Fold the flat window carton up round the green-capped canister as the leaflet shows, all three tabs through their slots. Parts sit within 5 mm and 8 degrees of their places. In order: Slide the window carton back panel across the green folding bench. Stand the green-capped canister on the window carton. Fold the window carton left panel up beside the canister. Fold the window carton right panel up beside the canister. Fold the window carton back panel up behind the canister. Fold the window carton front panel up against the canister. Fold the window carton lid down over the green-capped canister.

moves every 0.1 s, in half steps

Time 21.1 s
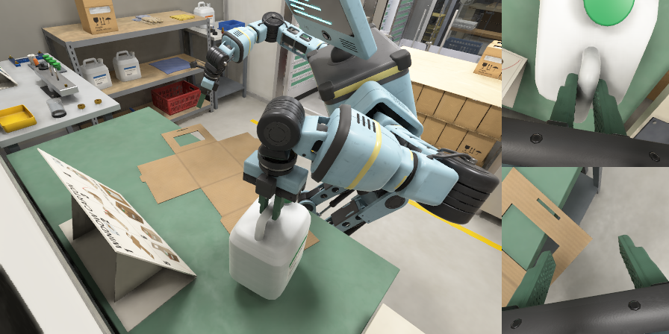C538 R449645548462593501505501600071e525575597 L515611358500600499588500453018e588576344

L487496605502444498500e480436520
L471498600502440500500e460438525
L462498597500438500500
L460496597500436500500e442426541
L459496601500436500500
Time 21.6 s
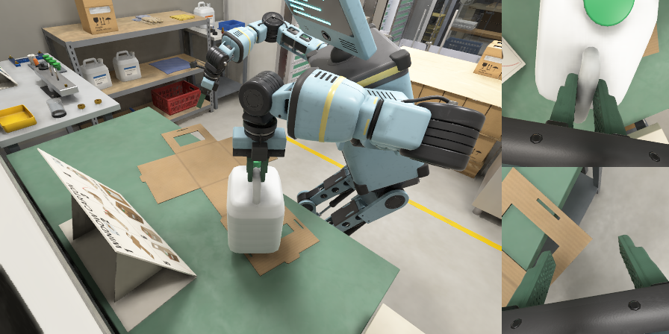C538 R449645548463593501505501600071e525575597 L506611386500600499600500509018e578557352

L457498603502436500500
L457498601502436500500
L457498601500434500500e430446566
L457498601500436500500e425474554
L455498603500436500500e422490547
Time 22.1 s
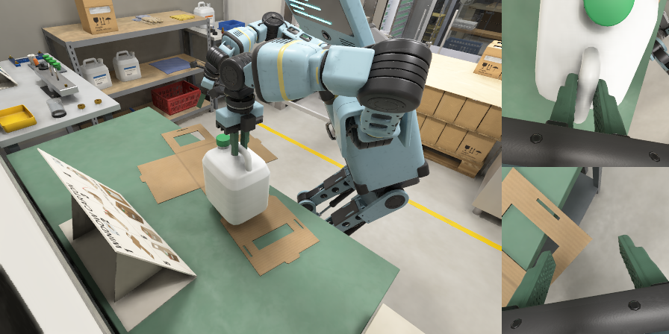C538 R449645548463593501505501600071e525575597 L495611413500600499577500564018e560540370

L457498601500436500500e422498547
L457496603502436500500e423502552
L457496601502438500500e427508554
L458496597500438500500e425520550
L460496589500444502500e419546533
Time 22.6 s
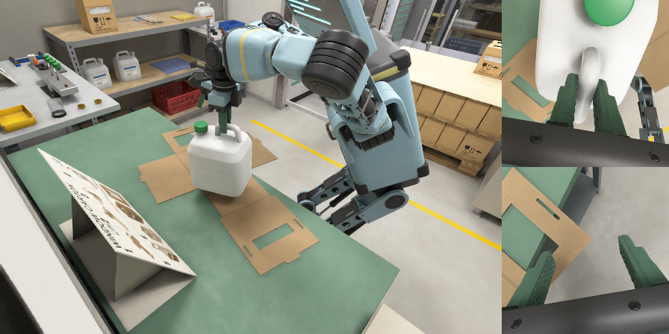C538 R449645548463593501505501600071e525575597 L484611440501600499528501596018e539542384

L470498570502456502500e427564512
L478500546502468500500e442564503
L488498521502482500500e468540499
L497498508
hold
